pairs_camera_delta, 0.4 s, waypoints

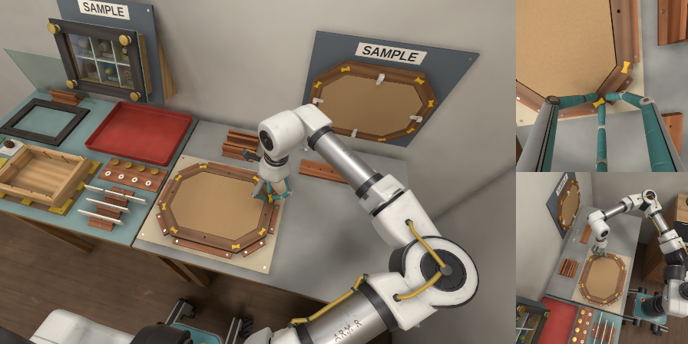R 38 73 782, -3 53 85, 80 -50 34, 17, tips 0 -16 199, 13 7 199, -12 6 198. Base. Camera 1583, 1 -55 -84

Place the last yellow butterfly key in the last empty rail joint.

position x=+1 y=-13 z=-20 grip=+1 thumb thumb_x=+0 thumb_y=+0 thumb_z=+0 index index_x=+0 index_y=+0 index_z=+0 middle middle_x=-2 middle_y=+1 middle_z=+1 | base forward=+0 left=+0 turn_left=+0.0
